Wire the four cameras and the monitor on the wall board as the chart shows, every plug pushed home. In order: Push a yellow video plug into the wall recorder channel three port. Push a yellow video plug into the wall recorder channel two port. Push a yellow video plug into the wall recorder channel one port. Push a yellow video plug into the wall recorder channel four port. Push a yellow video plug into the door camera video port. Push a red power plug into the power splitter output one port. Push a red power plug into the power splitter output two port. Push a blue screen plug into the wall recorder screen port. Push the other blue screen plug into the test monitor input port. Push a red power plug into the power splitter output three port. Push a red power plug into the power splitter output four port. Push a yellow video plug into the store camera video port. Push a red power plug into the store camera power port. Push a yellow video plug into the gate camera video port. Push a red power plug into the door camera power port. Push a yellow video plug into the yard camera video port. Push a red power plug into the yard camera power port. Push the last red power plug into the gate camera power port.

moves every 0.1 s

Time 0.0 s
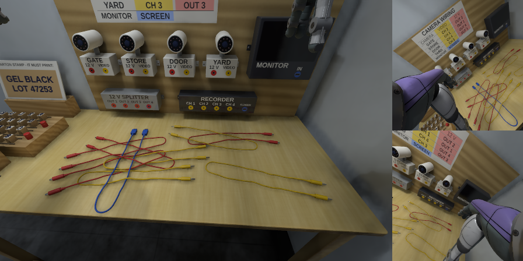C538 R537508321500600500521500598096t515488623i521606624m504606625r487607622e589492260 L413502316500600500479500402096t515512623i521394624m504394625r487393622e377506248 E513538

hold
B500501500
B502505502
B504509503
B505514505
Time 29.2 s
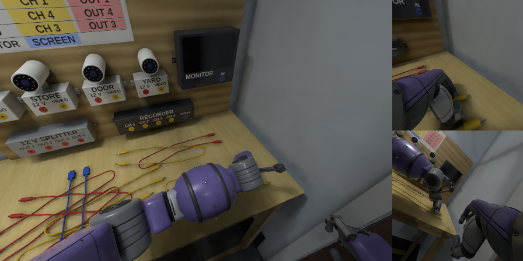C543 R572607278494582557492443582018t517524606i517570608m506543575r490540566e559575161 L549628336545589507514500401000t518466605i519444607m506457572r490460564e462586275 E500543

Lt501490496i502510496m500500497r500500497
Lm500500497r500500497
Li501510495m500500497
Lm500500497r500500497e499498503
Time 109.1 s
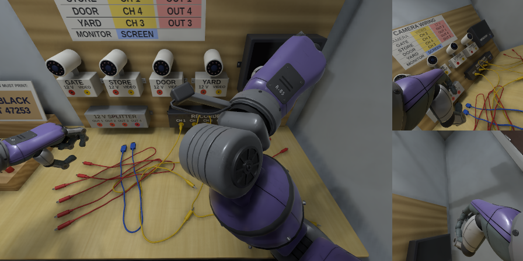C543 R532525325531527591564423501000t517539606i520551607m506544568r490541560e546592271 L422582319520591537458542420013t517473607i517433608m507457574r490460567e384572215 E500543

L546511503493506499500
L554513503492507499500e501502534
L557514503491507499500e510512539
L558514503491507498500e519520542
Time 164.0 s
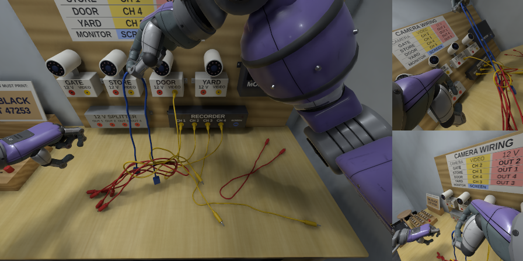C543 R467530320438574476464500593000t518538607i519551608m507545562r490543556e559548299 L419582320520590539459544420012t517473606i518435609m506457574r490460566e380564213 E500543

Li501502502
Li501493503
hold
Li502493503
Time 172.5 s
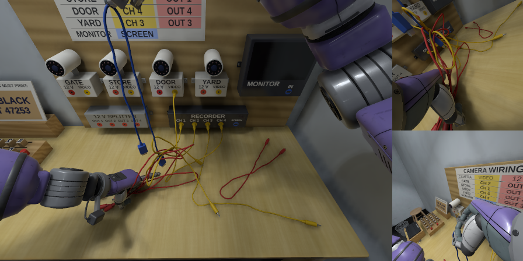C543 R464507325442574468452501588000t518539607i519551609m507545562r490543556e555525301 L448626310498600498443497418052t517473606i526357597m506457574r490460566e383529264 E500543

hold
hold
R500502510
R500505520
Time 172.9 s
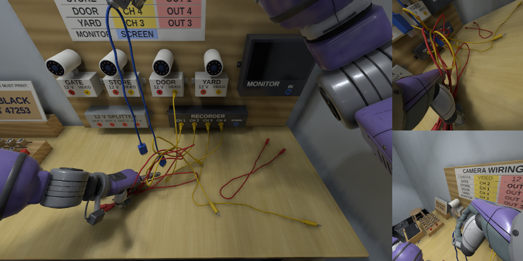C543 R464507328442574468452501588000t518539607i519551609m507545562r490543556e555525301 L448626310498600498443497418052t517473606i526357597m506457574r490460566e383529265 E500543

R498515526
R497521528
R497502528
R497482528
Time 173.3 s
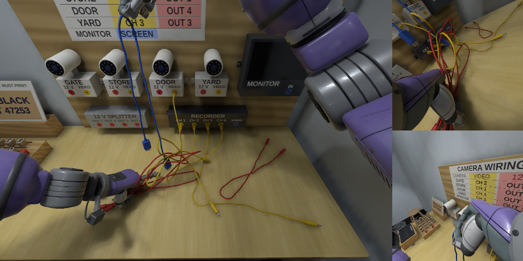C543 R463510340442574467452501588000t518539607i519551609m507545562r490543556e551526302 L448626310498600498443497418052t517473606i526357597m506457574r490460566e383529264 E500543

R496495525501500500500
R497515522
R498500518
R498477513
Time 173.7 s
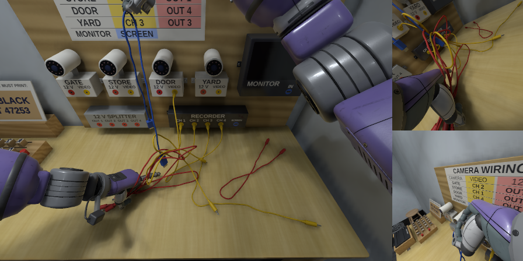C543 R462509349442574467452501588000t518539607i519551609m507545562r490543556e545522301 L448626310498600498443497418052t517473606i526357597m506457574r490460566e383529264 E500543

R498489506
R499513501
R501503501
R501478501
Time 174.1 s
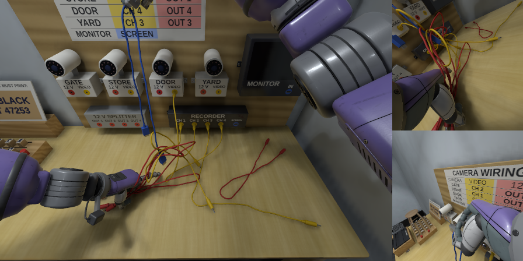C543 R462508350442574468452500588000t518539607i519551609m507545562r490543556e543520301 L448626310498600498443497418052t517473606i526357597m506457574r490460566e383529264 E500543

R500478499
R499491498
hold
hold
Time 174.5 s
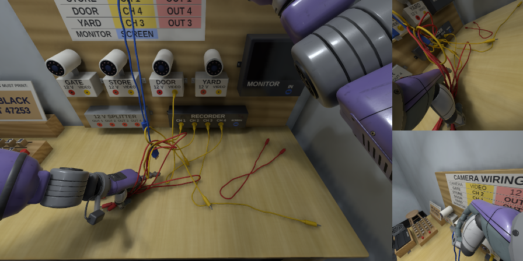C543 R461504350442575468452500588000t518539607i519551609m507545562r490543556e541515300 L448626310498600498443497418052t517473606i526357597m506457574r490460566e383529264 E500543

hold
hold
hold
hold
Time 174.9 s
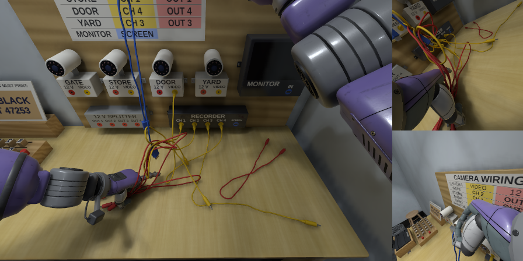C543 R461504350442575468452500588000t518539607i519551609m507545562r490543556e541515301 L448626310499600498443497418052t517473606i526357597m506457574r490460566e383529264 E500543

hold
hold
hold
hold
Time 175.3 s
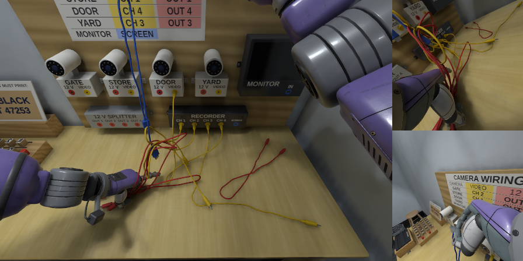C543 R461504350442575468452500588000t518539607i519551609m507545562r490543556e541515301 L448626310499600498443497418052t517473606i526357597m506457574r490460566e383529264 E500543

hold
hold
hold
hold
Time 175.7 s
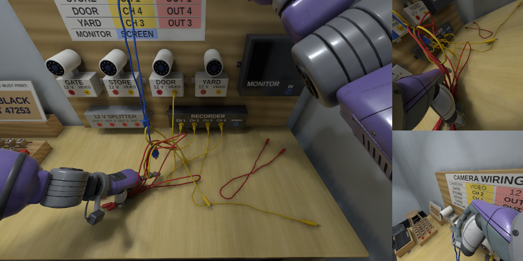C543 R461504350442575468452500588000t518539607i519551609m507545562r490543556e541515301 L448626310499600498443497418052t517473606i526357597m506457574r490460566e383529264 E500543

hold
hold
hold
hold
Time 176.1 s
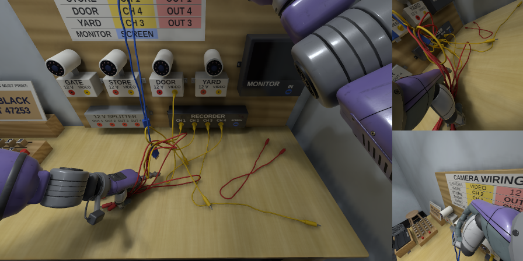C543 R461504350442575468452500588000t518539607i519551609m507545562r490543556e541515301 L448626310499600498443497418052t517473606i526357597m506457574r490460566e383529264 E500543

hold
hold
hold
L500501500499500499500
L500502500497500498500
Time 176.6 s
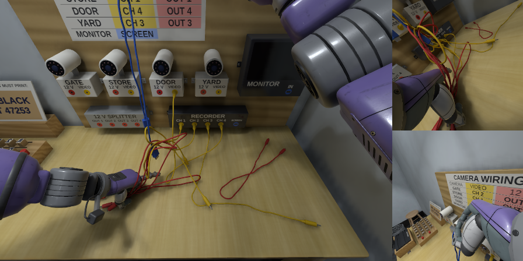C543 R461504350442575468452500588000t518539607i519551609m507545562r490543556e541515301 L448626310500600496443497418052t517473606i526357597m506457574r490460566e383529265 E500543

L500503499496500497500
L501504499495500496500
L500504499494500496500
L500504499493500495500
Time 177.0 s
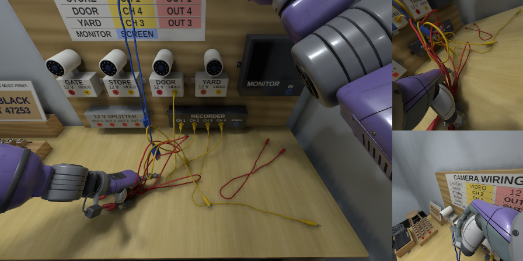C543 R461504350442575468452500588000t518539607i519551609m507545562r490543556e541515301 L448628309506599488442494418052t517473606i526357597m506457574r490460566e385527267 E500543

L501504500494499495500
L501503500495499496500
L500502500496500497500
R501499500 L499502500497500498500
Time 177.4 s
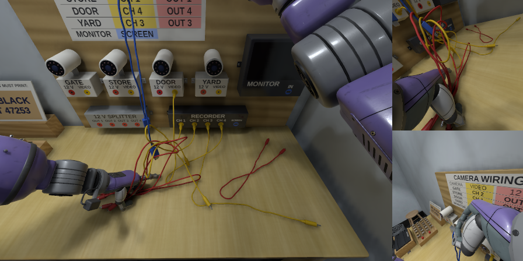C543 R461504350442575468452500588000t518539607i519551609m507545562r490543556e541515301 L449629309511598482443492419052t517473606i526357597m506457574r490460566e388524271 E500543

R502495498
R502491495 L500501500
R503489493
R503488493
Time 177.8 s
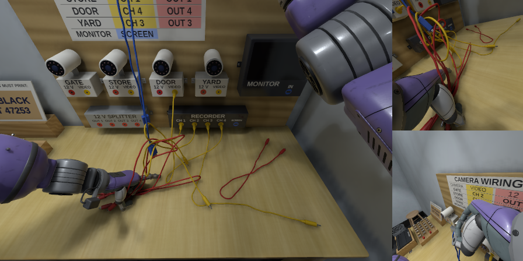C543 R463500348442575468452500588000t518539607i519551609m507545562r490543556e542514300 L449629309512597481443491419052t517473606i526357597m506457574r490460566e389524272 E500543

R503488494
R503488494
R503488493e505490498
R503488493e504491498
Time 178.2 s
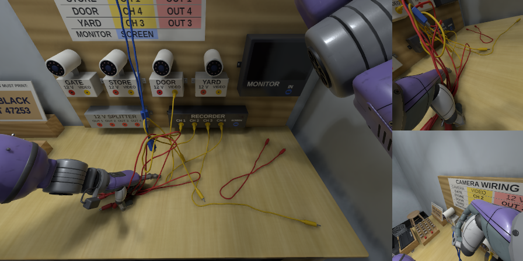C543 R464496345442575468452500588000t518539607i519551609m507545562r490543556e543511300 L449629309512597481443491418052t517473606i526357597m506457574r490460566e389524272 E500543

R504488494e502493498
R504488494e502493498
R503487493
R503487493
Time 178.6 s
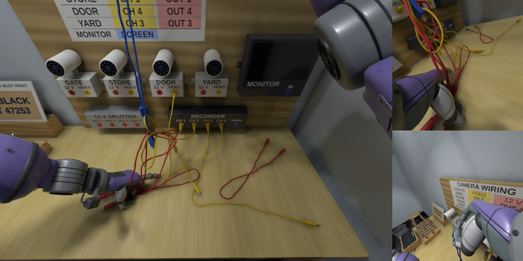C543 R465491342442574468452500588000t518539607i519551609m507545562r490543556e544509299 L449629309512597481443491418052t517473606i526357597m506456574r490460566e389524272 E500543

R504486494
R504487494
R503488494
R503489495
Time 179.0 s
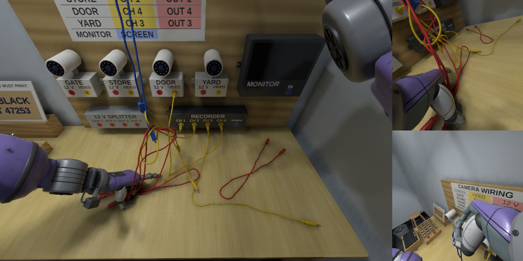C543 R466487339442575468452500588000t518539607i519551609m507545562r490543556e545506298 L449629309513597481443491418052t517473606i526357597m506456573r490460566e389524272 E500543

R502492497
R501496498
R500498499
hold
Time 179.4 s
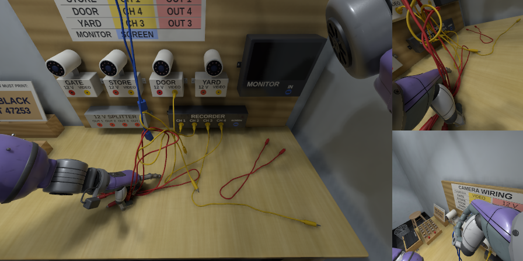C543 R467485339441574468452500588000t518539607i519551609m507545562r490543556e545505298 L449629309512597481443491419052t517473606i526357597m506456573r490460566e389524272 E500543

hold
hold
hold
hold
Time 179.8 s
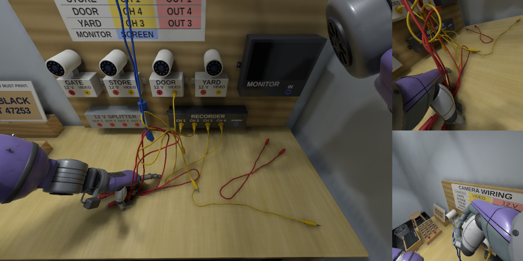C543 R467485339442574468452500588000t518539607i519551609m507545562r490543556e545505298 L449629309512597481443491419052t517473606i526357597m506456573r490460566e389524272 E500543

hold
hold
hold
hold
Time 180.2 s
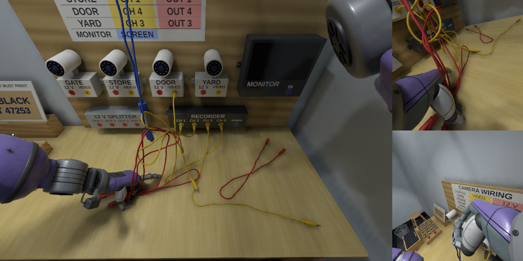C543 R467485339442575468452500588000t518539607i519551609m507545562r490543556e544505298 L449629309512597481443491419052t517473606i526357597m506457573r490460566e389524272 E500543

hold
hold
hold
hold
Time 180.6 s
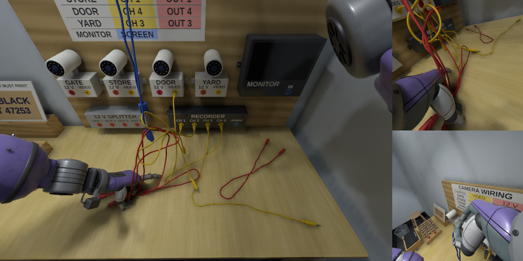C543 R467485339442575468452500588000t518539607i519551609m507545562r490543556e544505298 L449629309512597481443491419052t517473606i526357597m506457573r490460566e389524272 E500543

hold
hold
hold
hold
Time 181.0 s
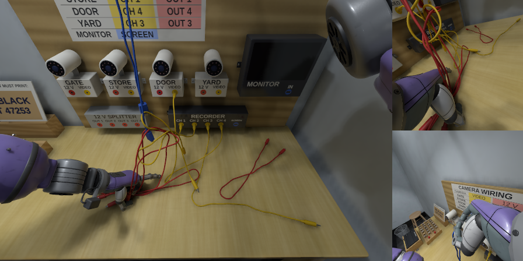C543 R467485339442575468452500588000t518539607i519551609m507545562r490543556e544505298 L449629309512597481443491419052t517473606i526357597m506457573r490460566e389524272 E500543

hold
hold
hold
hold
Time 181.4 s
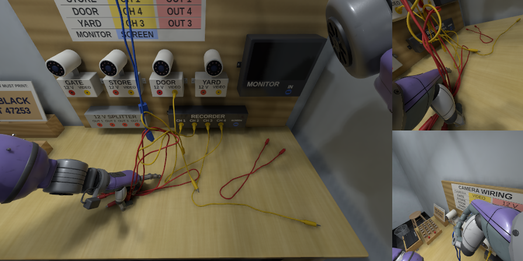C543 R467485339442575468452500588000t518539607i519551609m507545562r490543556e544505298 L449629309512597481443491419052t517473606i526357597m506457573r490460566e389524272 E500543

hold
hold
hold
hold
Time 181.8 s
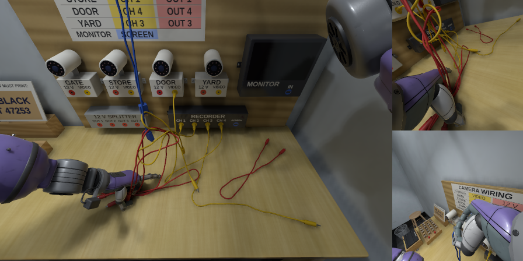C543 R467485339442575468452500588000t518539607i519551609m507545562r490543556e544505298 L449629309512597481443491419052t517473606i526357597m506457573r490460566e389524272 E500543

hold
hold
hold
R499496503
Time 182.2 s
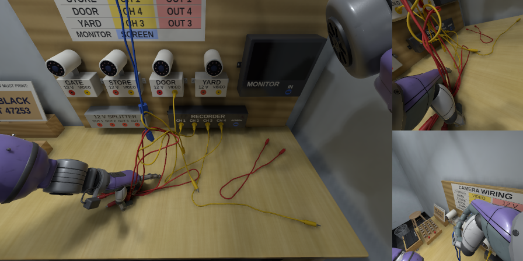C543 R467485339442575468452500588000t518539607i519551609m507545562r490543556e544505298 L449629309512597481443491419052t517473606i526357597m506457573r490460566e389524272 E500543

R498492505
R498489506
R498489506
R498489506
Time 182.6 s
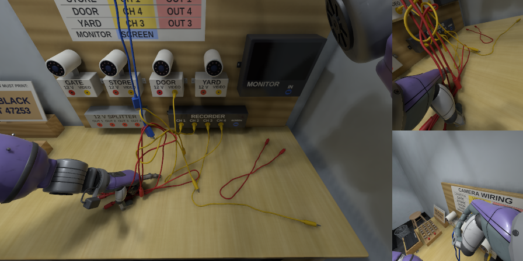C543 R466481342442574467452501588000t518539607i519551609m507545562r490543556e540500296 L449629309512597481443491419052t517473606i526357597m506457573r490460566e389524272 E500543

R498489506
R498489505500500500500
R498490505
R498490505
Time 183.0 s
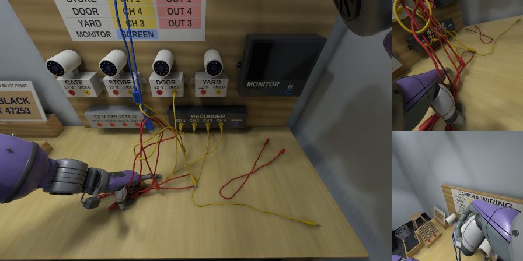C543 R465477344442574467452501587000t518539607i519551609m507545562r490543556e535493292 L449629309512597481443491418052t518473606i526357597m506457573r490460566e389524272 E500543

R498492505
R499495503
R500497501
hold
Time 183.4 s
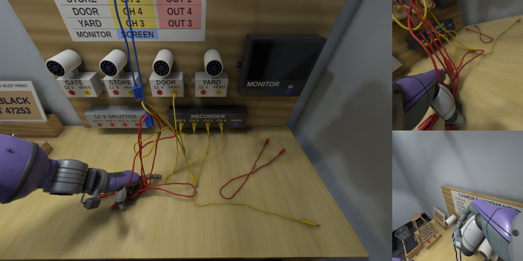C543 R464475345442574467452500588000t518539607i519551609m507545562r490543556e528486286 L449629309512597480443491418052t518473606i526357597m506457574r490460566e389524272 E500543

hold
hold
hold
hold
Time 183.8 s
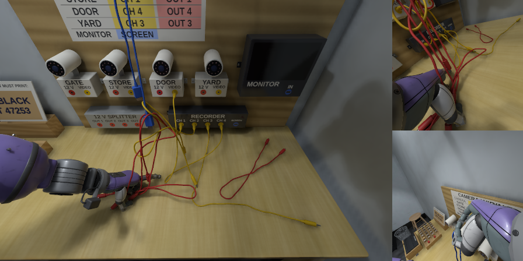C543 R464475345442574468452500588000t518539607i519551609m507545562r490543556e528486286 L449629309512597480443491418052t518473606i526357597m506457574r490460566e389524272 E500543

hold
hold
hold
hold
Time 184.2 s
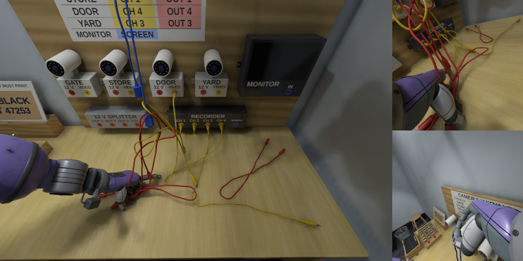C543 R464475345442574468452500588000t518539607i519551609m507545562r490543556e528486286 L449629309512597480443491418052t518473606i526357597m506457574r490460566e389524272 E500543

hold
hold
hold
hold
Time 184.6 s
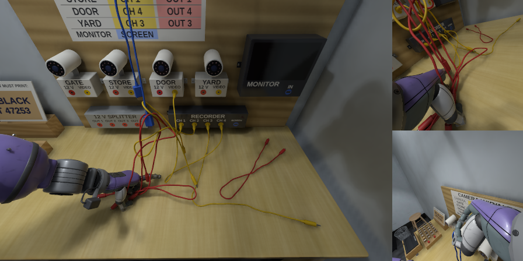C543 R464475345442574468452500588000t518539607i519551609m507545562r490543556e528486286 L449629309512597480443491418052t518473606i526357597m506457574r490460566e389524272 E500543

hold
hold
hold
hold
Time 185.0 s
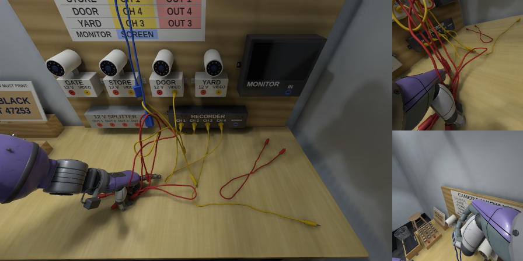C543 R464475345442574468452500588000t518539607i519551609m507545562r490543556e528486286 L449629309512597480443491419052t518473606i526357597m506457574r490460566e389524272 E500543

hold
hold
hold
hold
hold
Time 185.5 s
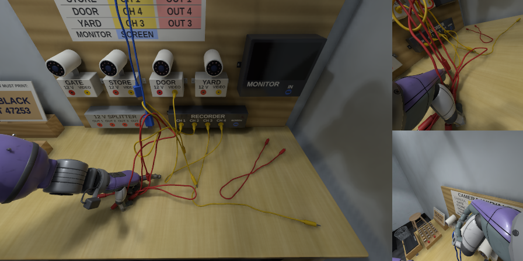C543 R464475345442574468452500588000t518539607i519551609m507545562r490543556e528486286 L449629309512597480443491419052t518473606i526357597m506457574r490460566e389524272 E500543

R503501490500497500500e524514513
R505503479499495500500e539520519
R507507474497494499500
R506506470498493499500
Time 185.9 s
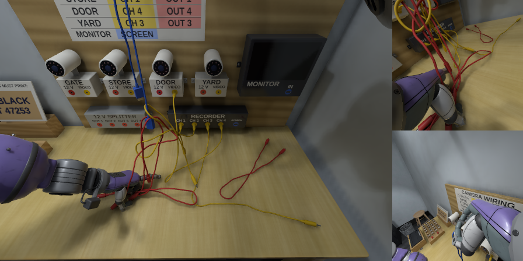C543 R466476338444574463447502585000t518539607i519551609m507545562r490543556e539492292 L448629309512597480443491418052t517474606i526357597m506457574r490460566e388524272 E500543

R506506468498492499500
R507506470497492499500
R507505471497492499500
R507505470498492499500
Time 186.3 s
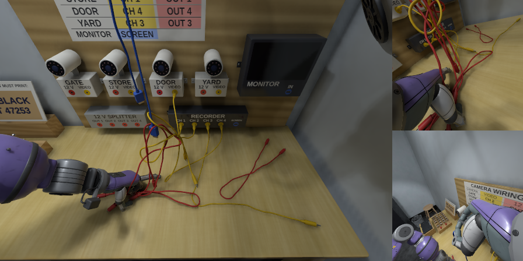C543 R469479324450574455438505578000t518539607i519551609m507545562r490543556e548498295 L449629309512597480443491419052t517473606i526357597m506457574r490460566e389524272 E500543

R507505471498493499500
R508506471498493499500e515508502
R509507472498492499500
R510509475498493499500
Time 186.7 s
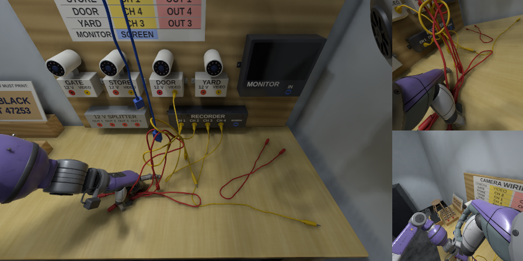C543 R473482311456574449430507571000t518539607i519551609m507545562r490543556e554503297 L449629309512597480443491419052t517473606i526357597m506457574r490460566e389524272 E500543

R512510477498493499500
R513511481498494499500
R515512483498494498500
R516513486498494498500
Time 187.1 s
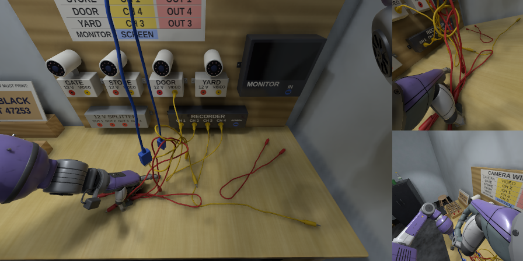C543 R479487302462573443424510564000t518539607i519551609m507545562r490543556e560508298 L449629309512597480443491419052t517473606i526357597m506457574r490460566e389524272 E500543

R515513487498495499500
R516514488498496499500
R517515489499495499500t501509495i502490494
R517514489499495498500t500506496i501493495
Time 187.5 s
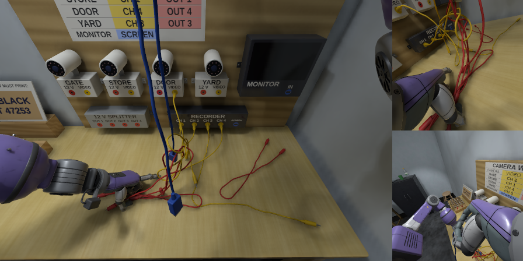C543 R486493296467572439420513558000t518539607i519551609m507545562r490543556e566515298 L449629309512597480443491419052t517473606i526357597m506457574r490460566e389524272 E500543

R516514489498495498500
R515513489498496499500
R516514489499496499500
R517514489499495499500
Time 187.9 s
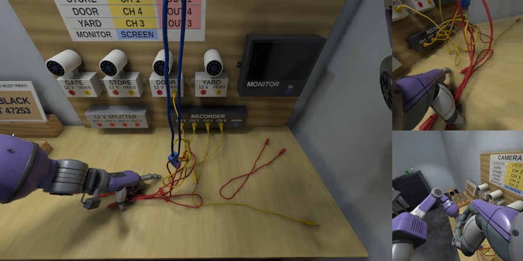C543 R494499291473572436416515553000t518538607i519551609m507545562r490543556e571521297 L449629309512597480443491419052t517473606i526357597m506457574r490460566e389524272 E500543

R515513490499496499500
R513511491499496498500
R507506495
R502502499499499500500
